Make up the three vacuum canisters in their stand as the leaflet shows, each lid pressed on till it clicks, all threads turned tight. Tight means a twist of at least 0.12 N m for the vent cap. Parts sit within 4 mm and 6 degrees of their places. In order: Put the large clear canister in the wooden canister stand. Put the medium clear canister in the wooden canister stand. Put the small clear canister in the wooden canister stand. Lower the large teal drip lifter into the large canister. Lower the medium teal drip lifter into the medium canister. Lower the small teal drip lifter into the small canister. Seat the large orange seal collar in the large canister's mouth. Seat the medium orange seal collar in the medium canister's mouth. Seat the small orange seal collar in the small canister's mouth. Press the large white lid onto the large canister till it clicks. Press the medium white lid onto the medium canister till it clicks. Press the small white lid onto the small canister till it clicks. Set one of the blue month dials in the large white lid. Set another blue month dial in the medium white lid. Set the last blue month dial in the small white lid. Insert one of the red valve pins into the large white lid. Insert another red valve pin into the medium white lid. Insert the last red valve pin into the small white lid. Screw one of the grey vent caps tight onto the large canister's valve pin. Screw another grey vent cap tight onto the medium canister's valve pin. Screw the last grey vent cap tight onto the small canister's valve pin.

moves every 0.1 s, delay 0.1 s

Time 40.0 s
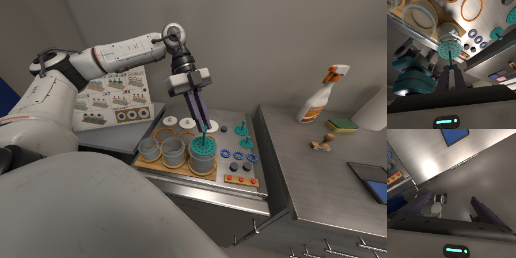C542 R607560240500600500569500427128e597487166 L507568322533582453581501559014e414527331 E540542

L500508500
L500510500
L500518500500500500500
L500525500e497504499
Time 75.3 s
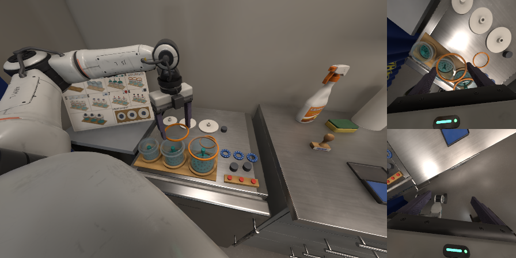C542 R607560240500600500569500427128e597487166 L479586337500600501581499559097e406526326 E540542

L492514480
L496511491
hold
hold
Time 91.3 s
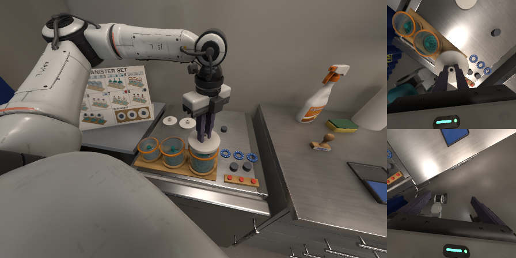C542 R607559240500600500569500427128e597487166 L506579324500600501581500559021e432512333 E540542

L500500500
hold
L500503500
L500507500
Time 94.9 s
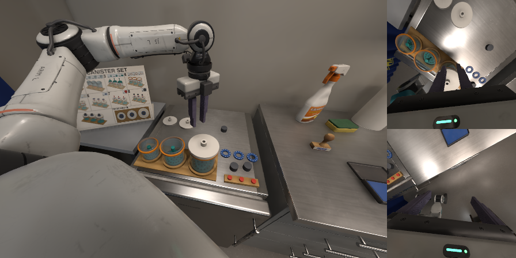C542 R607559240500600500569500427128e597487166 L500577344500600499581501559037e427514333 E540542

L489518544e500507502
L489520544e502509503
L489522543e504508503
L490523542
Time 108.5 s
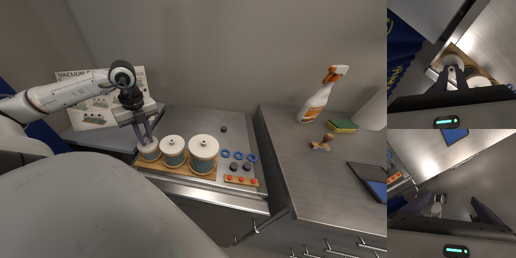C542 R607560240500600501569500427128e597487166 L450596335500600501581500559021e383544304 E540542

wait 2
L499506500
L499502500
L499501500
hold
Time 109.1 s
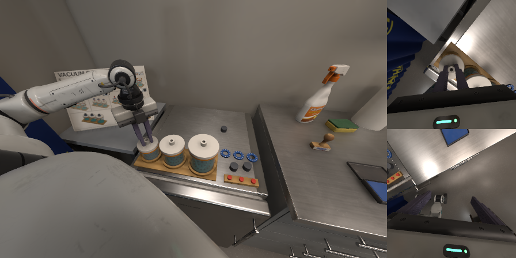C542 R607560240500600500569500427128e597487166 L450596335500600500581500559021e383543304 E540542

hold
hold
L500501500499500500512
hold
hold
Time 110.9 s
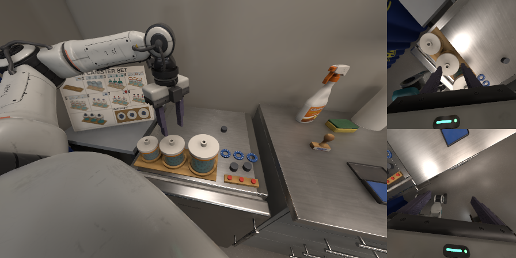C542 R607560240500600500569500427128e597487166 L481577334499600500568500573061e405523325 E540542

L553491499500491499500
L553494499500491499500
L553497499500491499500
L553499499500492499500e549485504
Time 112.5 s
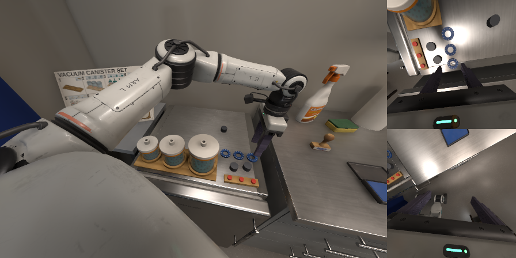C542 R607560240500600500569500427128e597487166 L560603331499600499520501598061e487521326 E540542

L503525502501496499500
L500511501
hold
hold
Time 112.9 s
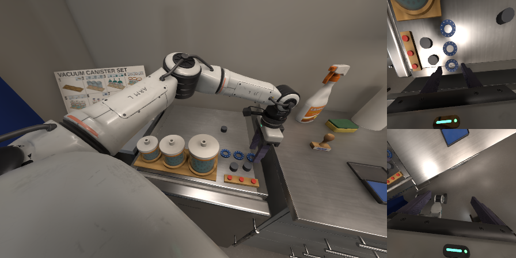C542 R607560240500600500569500427128e597487166 L562612331500600500515500599061e489527326 E540542

L500500501
L500503501
L500508501
L500511501
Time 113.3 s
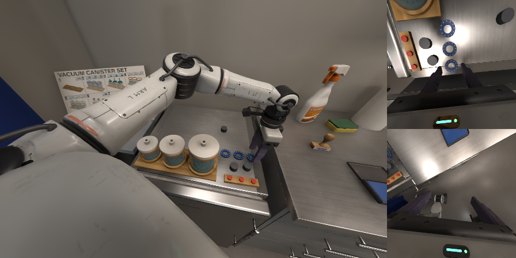C542 R607560240500600500569500427128e597487166 L562613332500600500515500599061e489527326 E540542

L500512500
L500509500
L500505500
L500503500
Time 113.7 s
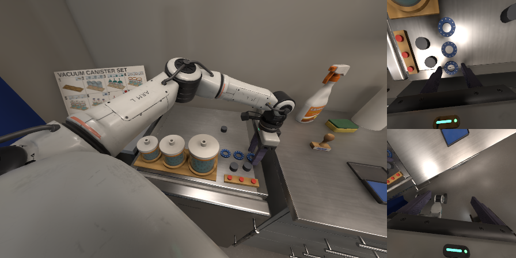C542 R607560240500600500569500427128e597487166 L562617332500600500515500599061e490530326 E540542

hold
L500500500
L500500500500500500477
hold
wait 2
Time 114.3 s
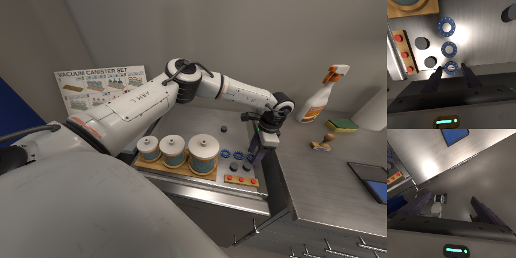C542 R607560240500600500569500427128e597487166 L562618332500600500516500599061e490530326 E540542

hold
hold
L500498500500500500492
L499488500
L497476499
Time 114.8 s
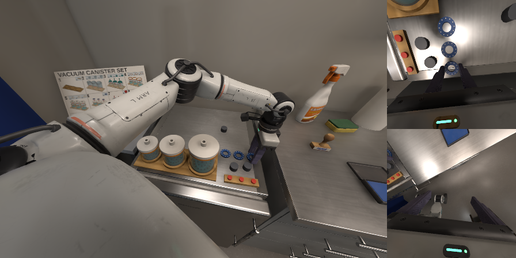C542 R607560240500600500569500427128e597487166 L562617332500600500516500599045e490530326 E540542

L489465498
L480459497
L472459496
L466462495
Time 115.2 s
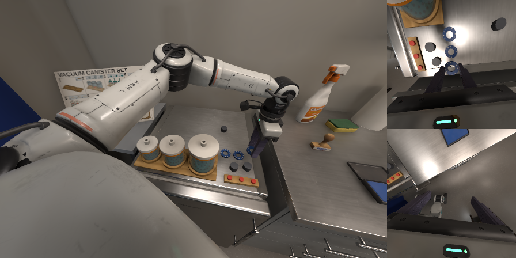C542 R607560240500600500569500427128e597487166 L557603331501600501516499599045e483521328 E540542

L463464494e463475507
L460467494e461477505
L458470494
L456472493
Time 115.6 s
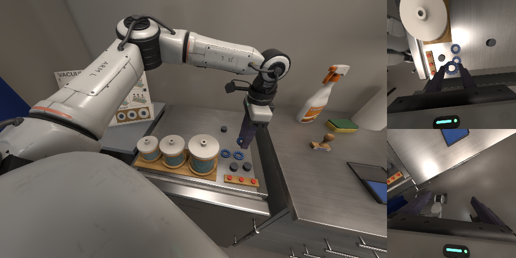C542 R607560240500600500569500427128e597487166 L541587329501600501516499599045e466510332 E540542

L454475493
L453479493
L452487492
L454497493
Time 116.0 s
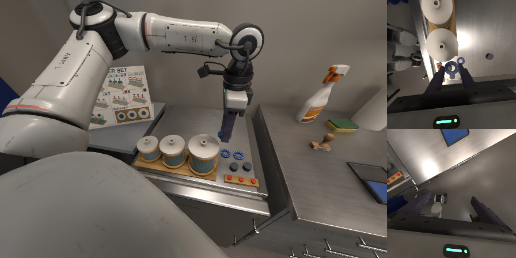C542 R607560240500600500569500427128e597487166 L519575325501600501516499599045e441507333 E540542

L467509495
L481517497e484506499
L492514499
hold
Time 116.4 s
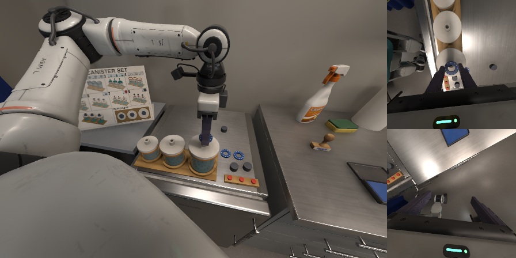C542 R607560240500600500569500427128e597487166 L507578323500600500516500599045e432509332 E540542

hold
hold
L500501500
L500503500
L500506500
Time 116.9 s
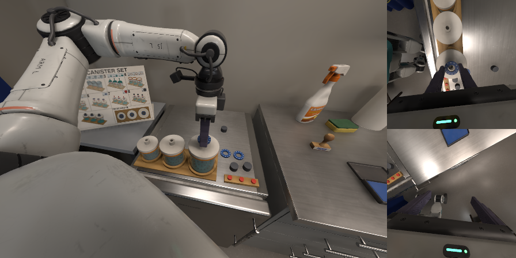C542 R607559240500600500569500427128e597487166 L506580323500600500516500599045e432509332 E540542

L500507500
L500508500
L500508500
L500508500
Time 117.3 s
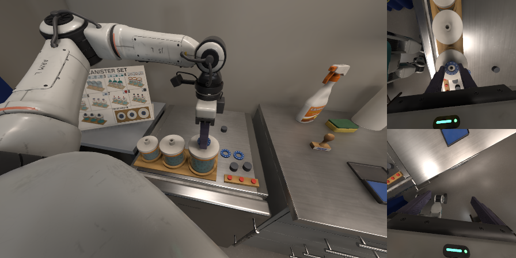C542 R607559240500600500569500427128e597487166 L506583323500600500515500599045e432510333 E540542

L500507500
L500505500
hold
hold
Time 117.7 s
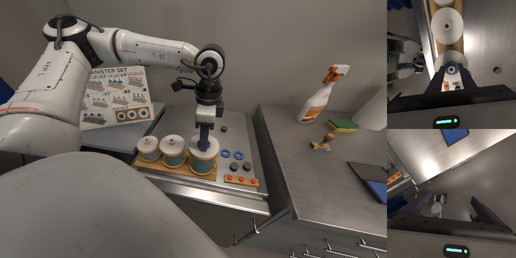C542 R607559240500600500569500427128e597487166 L506586323500600500515500599045e432512333 E540542

L500501500500500500512
hold
hold
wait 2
L500500500
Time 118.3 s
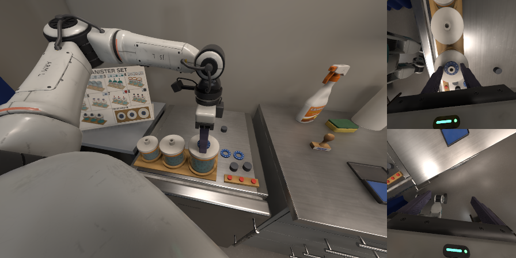C542 R607559240500600500569500427128e597487166 L506586323500600500515500599057e432512333 E540542

L500498500
L500489500
L504479501500501500504
L519478505500503500500
L536484510500505500500
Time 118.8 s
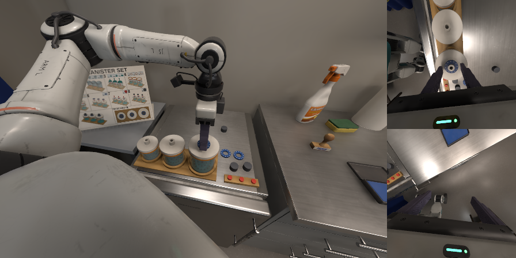C542 R607559240500600500569500427128e597487166 L507581323500600500516500599057e432510333 E540542

L545498512500506500500
L548511512500506500500e546499501
L546521512500506500500e546504500
L543527512501506499500
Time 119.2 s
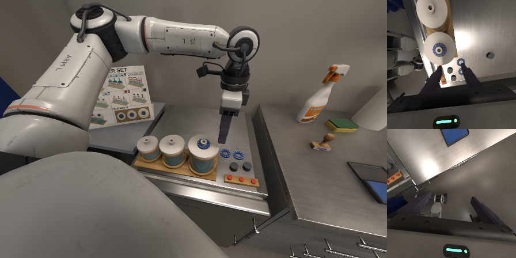C542 R607559240500600500569500427128e597487166 L525579328499600499524501597061e450508333 E540542

L538534511501506499500
L533540510501506499500
L526545508501506499500
L519546505500506499500
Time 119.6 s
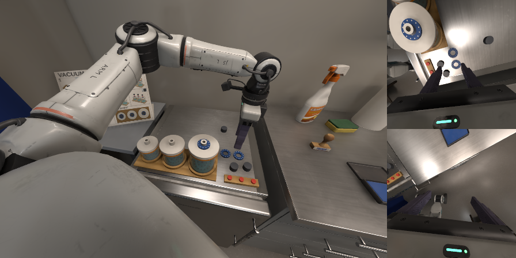C542 R607560240500600500569500427128e597487166 L542594333499600500533501594061e468515333 E540542

L511540503500505499500
L504530502501503499500
L501516501501502499500
hold
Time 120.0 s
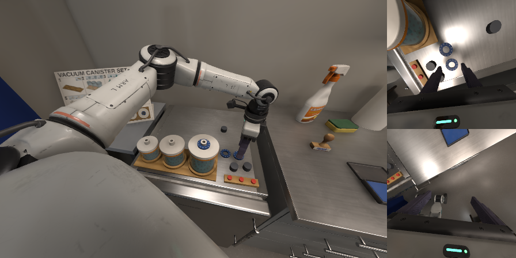C542 R607560240500600500569500427128e597487166 L548611334499600500540501592061e475525333 E540542

hold
hold
L500505501
L500510501
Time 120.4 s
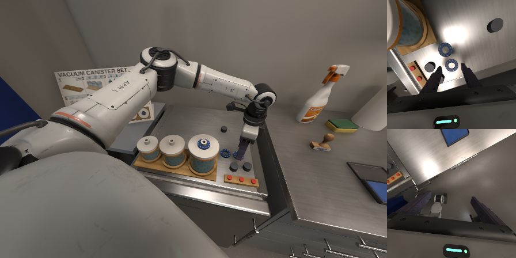C542 R607560240500600500569500427128e597487166 L548612334500600500541500591061e475525333 E540542

L500513500
L500512500
L500507500
L500503500
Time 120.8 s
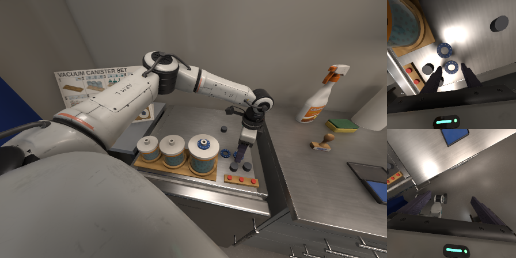C542 R607560240500600500569500427128e597487166 L548617334500600500541500591061e476528333 E540542

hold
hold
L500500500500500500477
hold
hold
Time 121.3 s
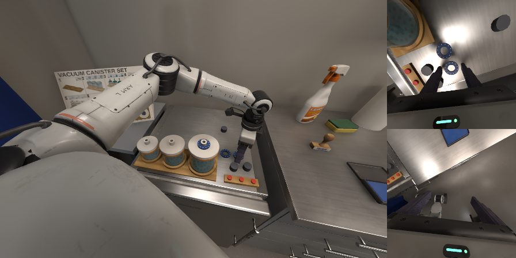C542 R607560240500600500569500427128e597487166 L548618334500600500541500591061e476528333 E540542

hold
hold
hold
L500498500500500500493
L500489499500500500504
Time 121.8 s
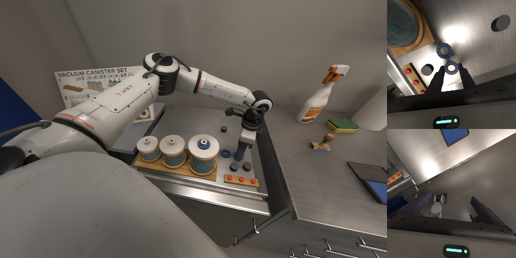C542 R607560240500600500569500427128e597487166 L548617334500600500541500591044e476528333 E540542

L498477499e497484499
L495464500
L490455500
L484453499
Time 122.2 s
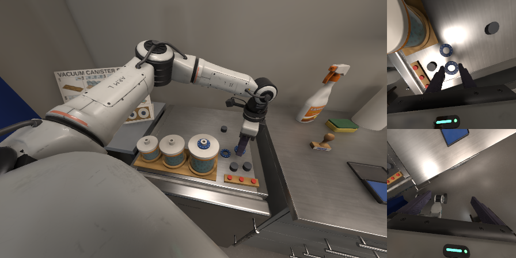C542 R607559240500600500569500427128e597487166 L545602334500600500541500591044e471519333 E540542

L477456498
L470460497
L465464497
L460469497
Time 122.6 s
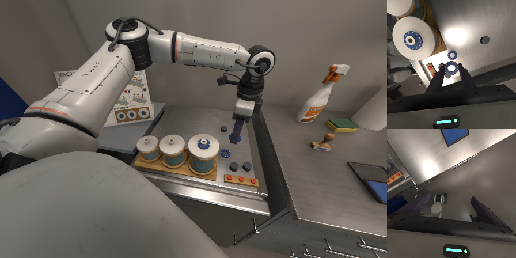C542 R607559240500600500569500427128e597487166 L535586333501600501541499591044e462512334 E540542

L456474497
L454480497
L452485496e454498496
L450490496e453502494
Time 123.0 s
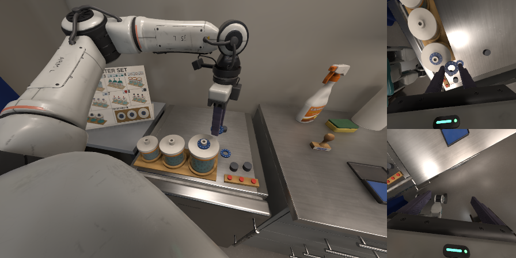C542 R607559240500600500569500427128e597487166 L513574332501600500541499591044e437509333 E540542

L449494496e452509492
L449500497e452515490
L449506497e453520488
L452514497
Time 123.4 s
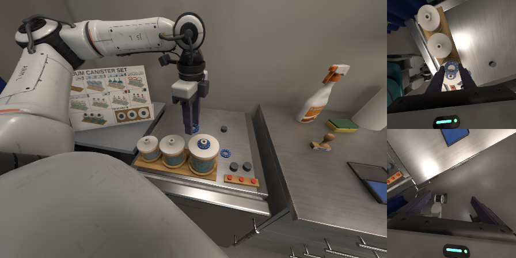C542 R607560240500600500569500427128e597487166 L493573330501600500541499591044e420513330 E540542

L457521497
L470524498
L484523498
L494514499
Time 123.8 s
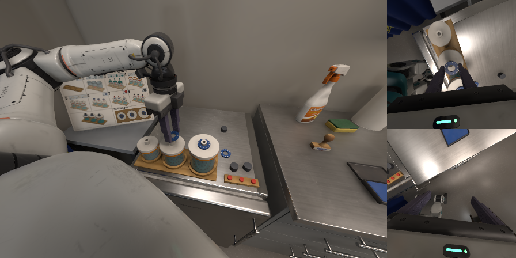C542 R607560240500600500569500427128e597487166 L477582329500600500541500591044e404524324 E540542

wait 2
L500500500
L500501500
L500502500
L500503501
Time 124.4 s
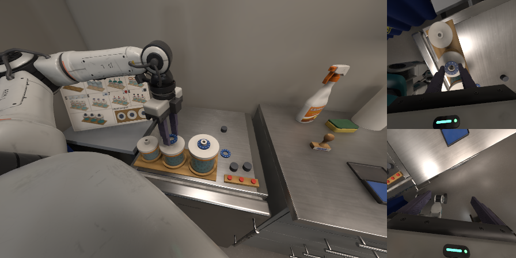C542 R607560240500600500569500427128e597487166 L476585329500600500541500591044e402526323 E540542

L500505501
L500507500
L500508500
L500508500
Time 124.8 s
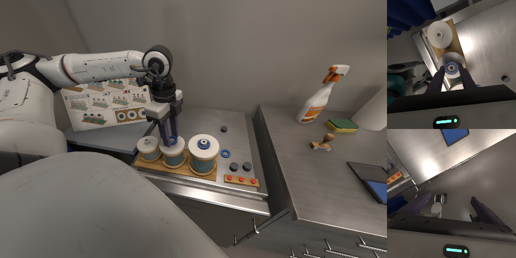C542 R607560240500600500569500427128e597487166 L476588329500600500541500591044e402527323 E540542

L500508500
L500507500
L500505500
hold
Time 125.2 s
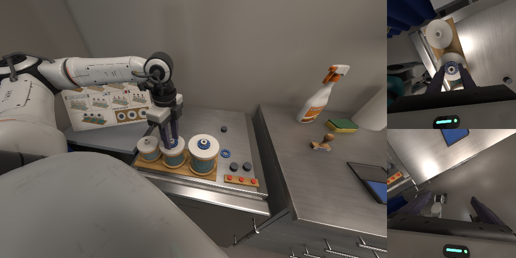C542 R607560240500600500569500427128e597487166 L476591329500600500541500591044e402527323 E540542

hold
hold
L500501500500500500513
hold
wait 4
